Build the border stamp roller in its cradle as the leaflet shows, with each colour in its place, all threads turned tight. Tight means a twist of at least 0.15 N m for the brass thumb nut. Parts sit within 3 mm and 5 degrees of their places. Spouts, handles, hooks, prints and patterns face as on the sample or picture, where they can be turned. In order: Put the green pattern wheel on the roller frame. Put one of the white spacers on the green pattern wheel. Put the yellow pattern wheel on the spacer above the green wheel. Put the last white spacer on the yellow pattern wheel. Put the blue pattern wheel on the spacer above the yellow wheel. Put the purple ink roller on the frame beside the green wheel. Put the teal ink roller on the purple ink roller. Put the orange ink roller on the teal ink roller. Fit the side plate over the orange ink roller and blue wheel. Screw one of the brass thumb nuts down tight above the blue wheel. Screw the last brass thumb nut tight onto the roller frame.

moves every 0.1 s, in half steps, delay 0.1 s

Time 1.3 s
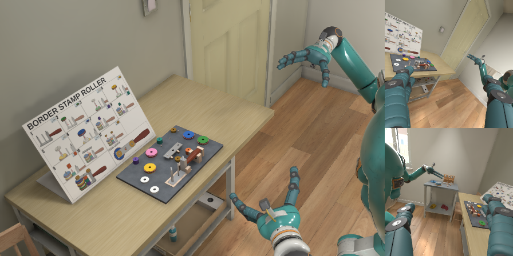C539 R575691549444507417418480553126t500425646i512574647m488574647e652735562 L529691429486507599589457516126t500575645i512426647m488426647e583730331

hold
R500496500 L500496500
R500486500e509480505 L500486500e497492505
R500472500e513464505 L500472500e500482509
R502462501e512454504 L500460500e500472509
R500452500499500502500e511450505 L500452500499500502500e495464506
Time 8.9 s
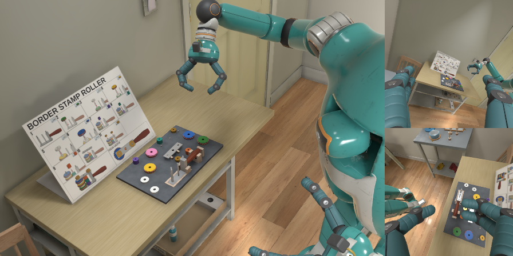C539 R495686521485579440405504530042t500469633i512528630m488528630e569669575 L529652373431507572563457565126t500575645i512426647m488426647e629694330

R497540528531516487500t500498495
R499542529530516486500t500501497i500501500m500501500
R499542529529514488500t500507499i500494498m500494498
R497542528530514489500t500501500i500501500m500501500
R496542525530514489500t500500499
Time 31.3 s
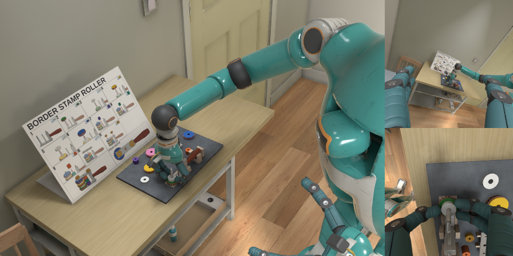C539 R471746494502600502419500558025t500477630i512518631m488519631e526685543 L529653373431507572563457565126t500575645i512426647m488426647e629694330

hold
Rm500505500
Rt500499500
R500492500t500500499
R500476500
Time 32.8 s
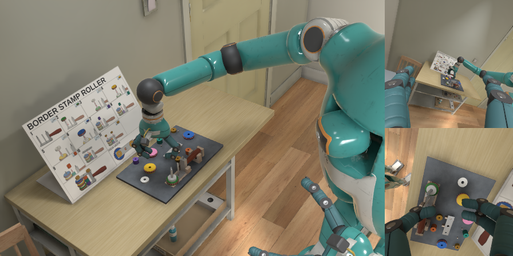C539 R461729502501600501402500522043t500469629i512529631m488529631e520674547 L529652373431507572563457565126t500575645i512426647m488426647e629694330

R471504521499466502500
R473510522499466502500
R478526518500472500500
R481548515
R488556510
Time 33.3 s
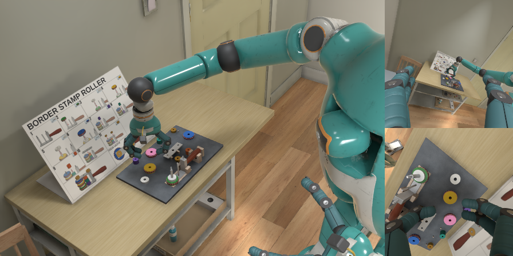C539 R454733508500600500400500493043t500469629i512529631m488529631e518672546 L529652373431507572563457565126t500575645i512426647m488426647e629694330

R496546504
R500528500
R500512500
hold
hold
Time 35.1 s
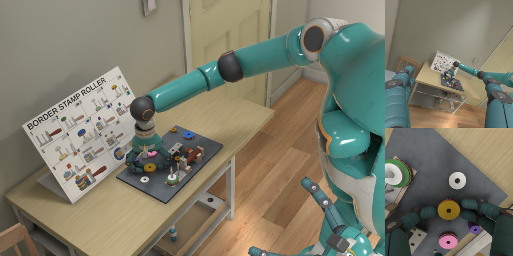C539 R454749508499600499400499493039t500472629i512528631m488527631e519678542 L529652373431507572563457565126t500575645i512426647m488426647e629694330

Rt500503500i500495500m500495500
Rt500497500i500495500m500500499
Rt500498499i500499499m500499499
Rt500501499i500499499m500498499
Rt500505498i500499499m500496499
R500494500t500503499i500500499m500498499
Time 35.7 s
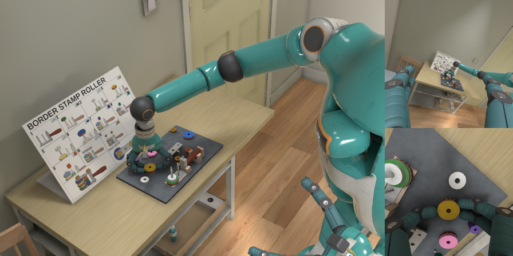C539 R454749508500600499400499493034t500472629i512523631m488524630e519678542 L529652373431507572563457565126t500575645i512426647m488426647e629694330

R500482500t500503499i500498499m500497499
R503464499t500503499
R508446497t500504499i500497499m500496499
R516444495500510500500
R528460489501524498500
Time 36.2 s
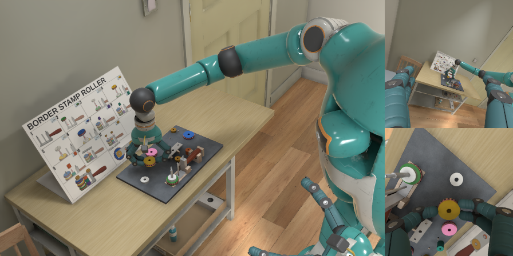C539 R455740508499600499400499494033t500474629i512523630m488524630e519675545 L529652373431507572563457565126t500575645i512426647m488426647e629694330

R534476486501534498500t500504499i500497500m500495499
R535484484500536500500e514500516
R537486485498536499500
R537486485498536499500
R537486485498536499500
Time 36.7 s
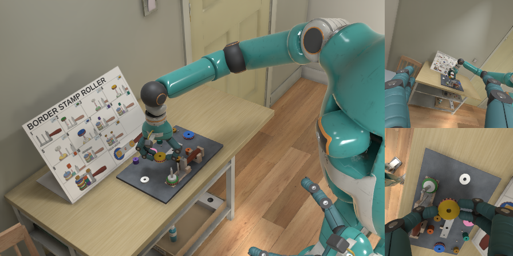C539 R464733504499600500403499526032t500474629i512523631m488523631e523675549 L529653373431507572563457565126t500575645i512426647m488426647e629694330

R537486485499536497500
R535486484501534498500
R534488486500532500500
R529498488498524499500
R518510491498514499500
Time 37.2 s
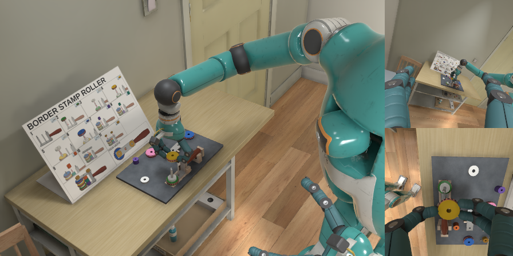C539 R474730500499600500416499555032t500474629i512523631m488523631e527677552 L529652373431507572563457565126t500575645i512426647m488426647e629694330

R509514496500506500500
R503508499
hold
hold
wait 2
R492500489
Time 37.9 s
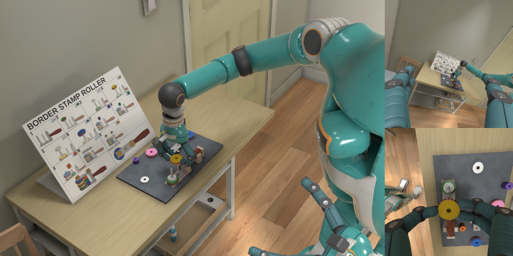C539 R475732499499600500419500559032t500474629i512523631m488523631e529679552 L529652373431507572563457565126t500575645i512426647m488426647e629694330

R483500480
R480500477
R484500478
R490502488
R496504496
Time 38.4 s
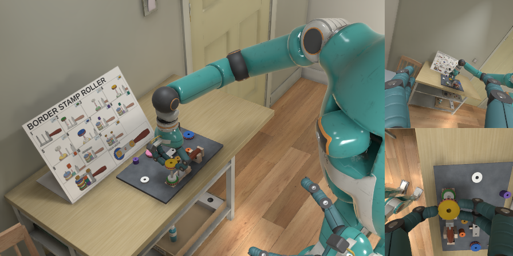C539 R472732494499600500419500558032t500474629i512523631m488523631e525680547 L529653373431507572563457565126t500575645i512426647m488426647e629694330

R500508500
R500508500
R500512500
R500514500
R502516501
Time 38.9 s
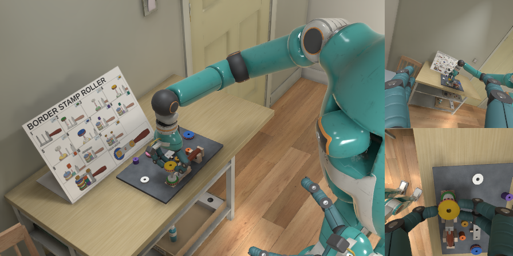C539 R471734494499600500419500558032t500474629i512523631m488523631e525681546 L529652373431507572563457565126t500575645i512426647m488426647e629694330

R500514500
R500510500
hold
hold
hold
R500508500
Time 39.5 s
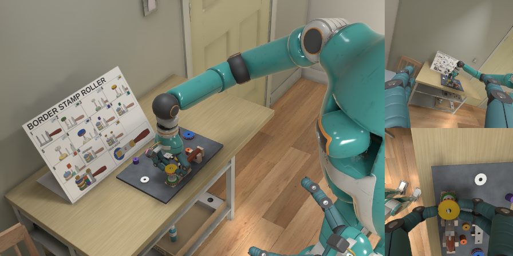C539 R471737494499600500419500558032t500474629i512523631m488523631e526682546 L529652373431507572563457565126t500575645i512426647m488426647e629694330

R500518500
R500524500
R500526500
R500522500
R500514500
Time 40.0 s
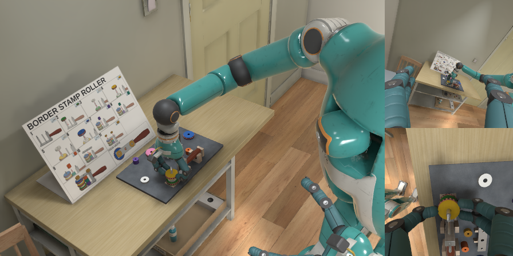C539 R471743494499600500419500558032t500474629i512523631m488523631e526684545 L529652373431507572563457565126t500575645i512426647m488426647e629694330

R500506500
Rt500504499i500497499m500495497
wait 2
Rt500502499i500499499m500497499
Rt500500499i500500501m500500501
Rt500498500i500502500m500502500
Rt500497500i500503500m500503500
Rt500496501i500504500m500504500
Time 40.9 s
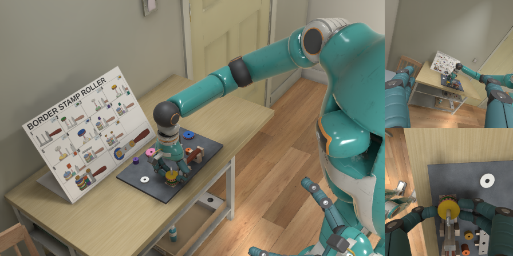C539 R471744494499600500419500558035t500472629i512524631m488525631e527684545 L529652373431507572563457565126t500575645i512426647m488426647e629694330

Rt500495500i500506500m500505500
Rt500498500
hold
R500492500
R500478500
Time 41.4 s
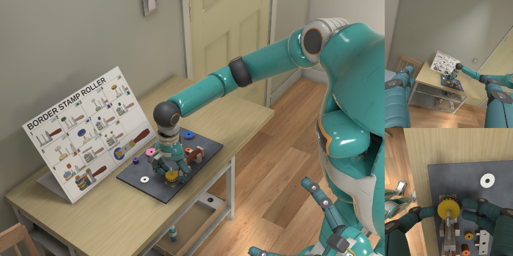C539 R471744494499600500419500558044t500468629i512530631m488530631e527684545 L529652373431507572563457565126t500575645i512426647m488426647e629694330

R496458500
R486438502
R461448503
R429484507501500498500
R418520508
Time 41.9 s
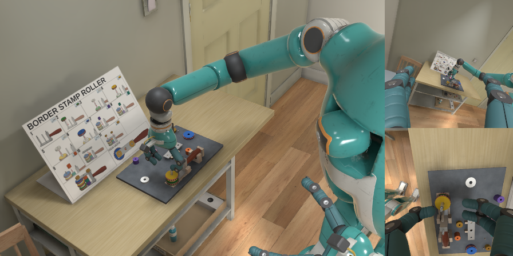C539 R465732495499600500419500558044t500469629i512530631m488530631e523680545 L529652373431507572563457565126t500575645i512426647m488426647e629694330

R422538508
R444542505
R474536503
R493526501
R497512501
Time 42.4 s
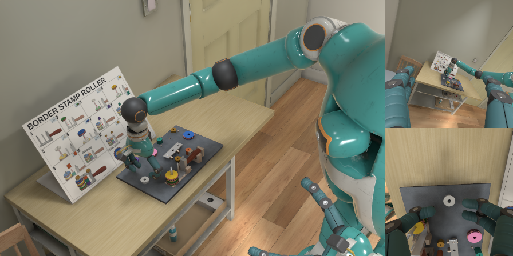C539 R451741496501600500419501558044t500469629i512530631m488530631e515680534 L529652373431507572563457565126t500575645i512426647m488426647e629694330

R500504500500502500500
hold
R500500500
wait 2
R500514500t500508500i500495500m500495500
R500528500499498502500
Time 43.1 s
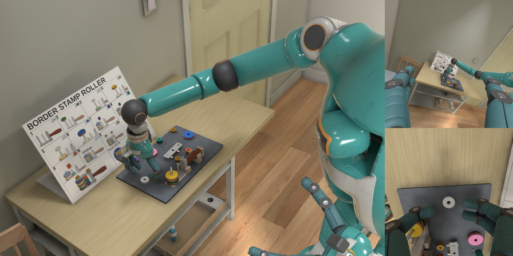C539 R450742496501600500419501559044t500469629i512530631m488530631e515680533 L529652373431507572563457565126t500575645i512426647m488426647e629694330

R501530498i500495500m500495500
R500524500502500501500i500495500m500495500
R500516500t500499500i500499500m500499500
R500506500500500500500t500501499i500496499m500497499
Rt500499500i500499500m500499500
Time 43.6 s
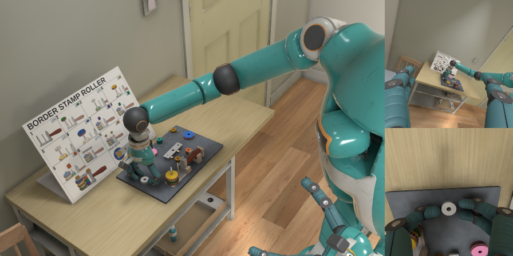C539 R450749496500600500419500558030t500476629i512524631m488524630e516683532 L529652373431507572563457565126t500575645i512426647m488426647e629694330

Rt500503498i500495498m500496498
Rt500502500i500497500m500497500
Rt500504501i500495501m500496501
Ri500496501m500496501
Rt500503501i500495501m500496501
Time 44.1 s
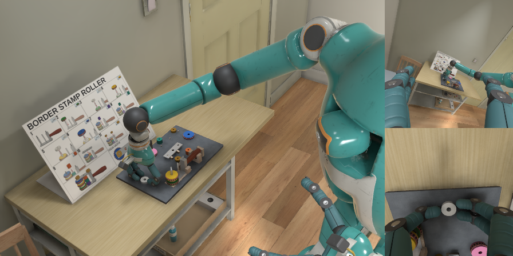C539 R450749496500600500419500558024t500478629i512519630m488520630e516683532 L529652373431507572563457565126t500575645i512426647m488426647e629694330

Rt500503500i500495500m500495500
Rt500499500i500495500m500495500
Rt500500499i500499499m500499499
Rt500502498i500498498m500499499
R500500500t500504498
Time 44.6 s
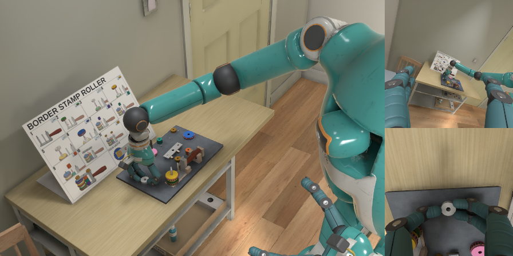C539 R450749496500600500419500558019t500479630i512515631m488516631e516682532 L529652373431507572563457565126t500575645i512426647m488426647e629694330

R500488500t500505498i500497498m500498499
R503472499t500504499i500497499
R509450500m500497499
R523434503
R554434505e520482553
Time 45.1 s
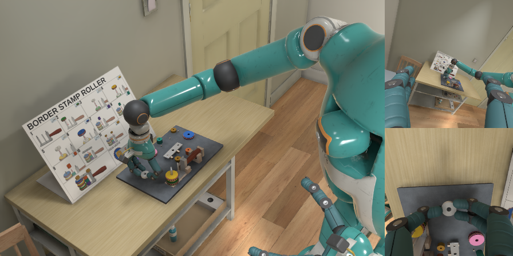C539 R452741496499600500419499558018t500481629i512515631m488517631e516681534 L529652373431507572563457565126t500575645i512426647m488426647e629694330

R580446505
R591458506
R584472507
R554500505
R524522501
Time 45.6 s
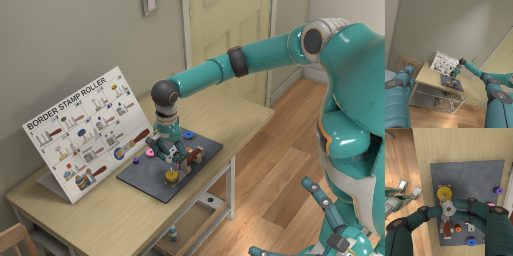C539 R473729498499600500419499558018t500481629i512515631m488517631e525678549 L529652373431507572563457565126t500575645i512426647m488426647e629694330

R507520499
hold
hold
hold
hold
R493500492496500503500
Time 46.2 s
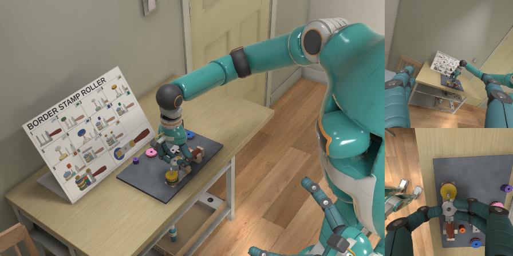C539 R474732498500600500419500559018t500481629i512515631m488517631e527679550 L529652373431507572563457565126t500575645i512426647m488426647e629694330

R489500486494500508500
R488500483495500511500
R488500483495500511500
R494502490
hold
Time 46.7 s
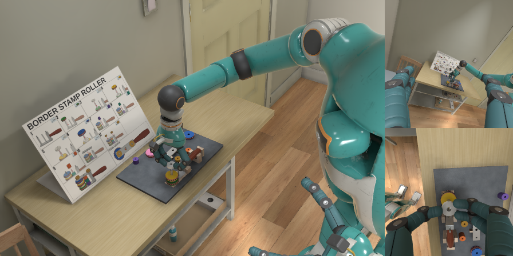C539 R471732494492600495419496559018t500481629i512515631m488517631e528681549 L529652373431507572563457565126t500575645i512426647m488426647e629694330

R499506502499500502500
R499508502
R500512500
R501514498
R500516500
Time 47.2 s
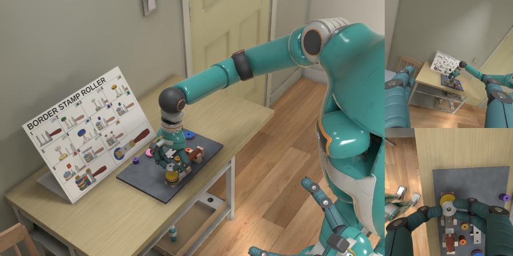C539 R471734494492600495419496559018t500481629i512515631m488517631e529682549 L529652373431507572563457565126t500575645i512426647m488426647e629694330

R500516500
hold
hold
hold
R500510500t500502500m500496498
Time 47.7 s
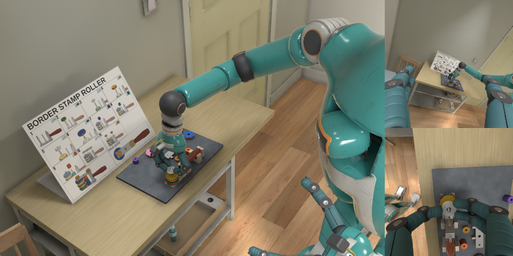C539 R471737494491600495419496559018t500481629i512515631m488517631e529683549 L529652373431507572563457565126t500575645i512426647m488426647e629694330

R500520500
R500520500
R500514500
R500508500
hold
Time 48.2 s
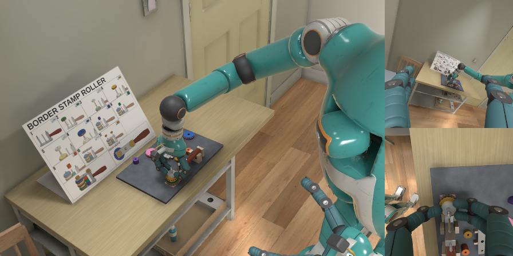C539 R471741494491600495419496559018t500480630i512514631m488516631e530684548 L529652373431507572563457565126t500575645i512426647m488426647e629694330

hold
Rt500502499i500499499m500498499
Rt500500501i500499500m500499500
Rt500498500i500502500m500502500
Rt500497500i500503500m500503500
Rt500495500i500505500m500505500
Rt500492500i500510500m500508500
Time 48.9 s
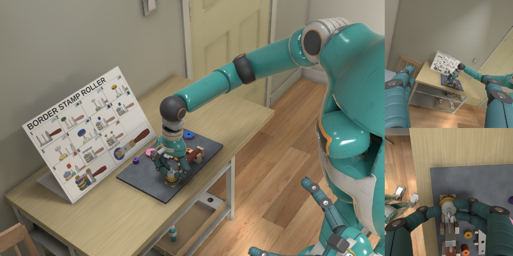C539 R471741494492600495419496559022t500479630i512516631m488518631e530684548 L529653373431507572563457565126t500575645i512426647m488426647e629694330

Rt500488501i500512500m500511500
Rt500488501
Rt500494501
Rt500501500m500502500
R500492500t500503499
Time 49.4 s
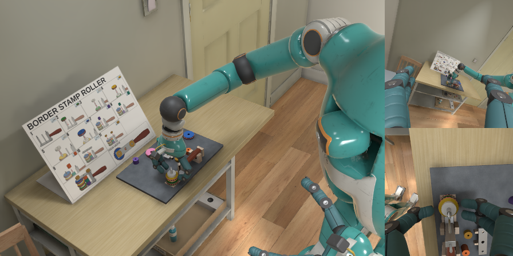C539 R471741494492600495419496559046t500466631i512528631m488529631e530684548 L529652373431507572563457565126t500575645i512426647m488426647e629694330

R500480500t500503499
R502462510501502498500
R505448530501506498500
R512456556501514498500
R518480579500526496500
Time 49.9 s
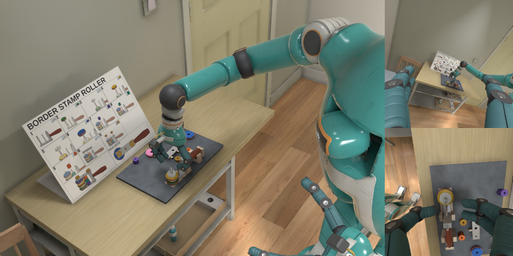C539 R472732498492600496421496561043t500469630i512529631m488529631e530681551 L529652373431507572563457565126t500575645i512426647m488426647e629694330

R521496591501532494500
R521504596501534494500
R520506598501534494500
R521506596501532494500
R521504596503534495500
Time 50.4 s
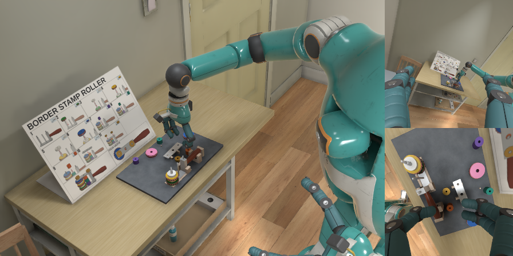C539 R478731524496600498443500582043t500469630i512529631m488529631e542675564 L529652373431507572563457565126t500575645i512426647m488426647e629694330

R519506595503534495500
R517520587502528496500
R515540568502520496500
R511548544501512498500
R503542520
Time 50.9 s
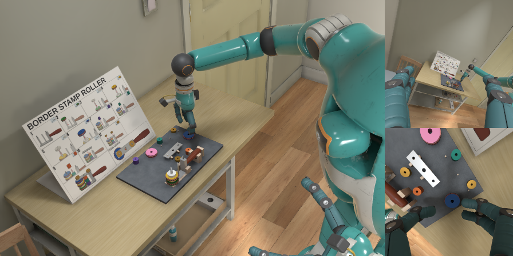C539 R483737546500600500466500594043t500469629i512529631m488529631e553673570 L529652373431507572563457565126t500575645i512426647m488426647e629694330

R500528504
R498510499500500500500
hold
hold
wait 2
R503514499
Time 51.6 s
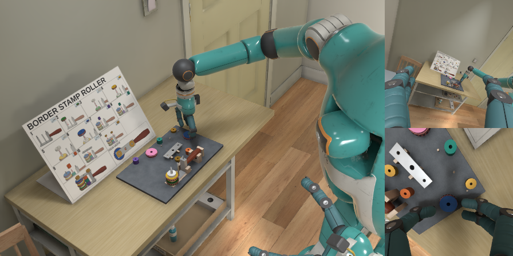C539 R483742548500600499467501594043t500469630i512529631m488529631e554675569 L529652373431507572563457565126t500575645i512426647m488426647e629694330

R505528498502500501500
R504532500
R500526500
R500514500
hold
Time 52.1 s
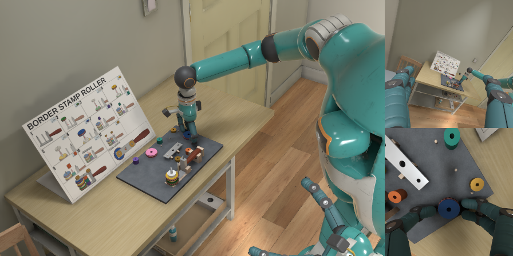C539 R484749548500600500467500594043t500469629i512529631m488529631e555678567 L529652373431507572563457565126t500575645i512426647m488426647e629694330

hold
Rt500505500i500496500m500496500
Rt500506500i500495500m500495500
Ri500495500m500495500
Rt500503500i500495500m500495500
R500502500t500497500i500500499m500495500
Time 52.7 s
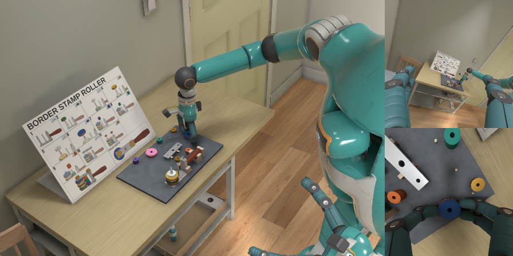C539 R484749548500600500467500594033t500474630i512525631m488524631e555678567 L529652373431507572563457565126t500575645i512426647m488426647e629694330

Rt500500499i500498499m500499499
Rt500503498i500497498m500498498
Rm500499499
R500498500t500503499i500498499
R500490500i500498499
R498478499
R499460497t500504499i500496499m500497499
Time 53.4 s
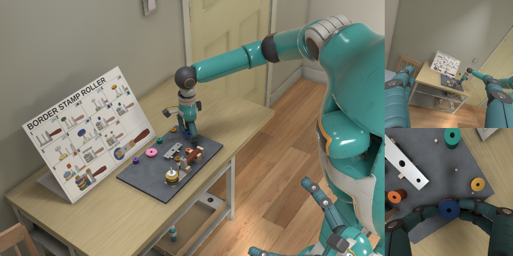C539 R484748548500600500467500594033t500474629i512524630m488524630e555678568 L529652373431507572563457565126t500575645i512426647m488426647e629694330

R499444488501498498500e491470513
R493450461501488498500m500496499
R488464431500476500500t500505499i500495499
R486476417500470500500
R483482413500466500500
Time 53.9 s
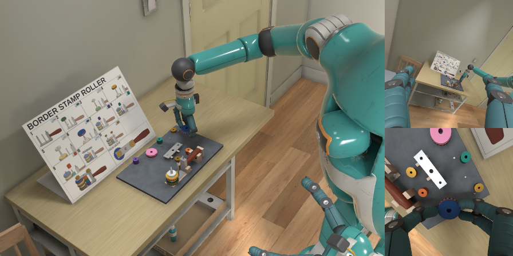C539 R483736539500600501459499591032t500474629i512524630m488523630e551673568 L529652373431507572563457565126t500575645i512426647m488426647e629694330

R483484413498466499500
R484484411498468499500t500505498
R484484411500468500500m500496499
R483484413500468500500
R485486419500470500500i500494498
